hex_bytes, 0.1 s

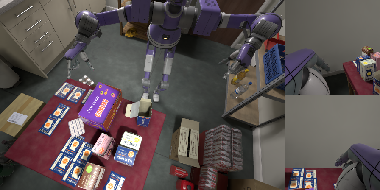R -258 545 425, 13 88 -47, -72 -24 -65, 72, tips 15 -12 123, 16 106 124, 6 44 74, -10 40 66. L 409 486 427, -48 87 -9, 26 24 94, 72, tips 15 12 123, 15 -105 124, 7 -44 74, -10 -40 66. Base. Camera 877, 6 87 50, 100 -7 0

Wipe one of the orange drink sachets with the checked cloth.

80080080080080080041780080080080080080080080080080080080080080080080080080040F8008008008008008008008008008008008007F4732830
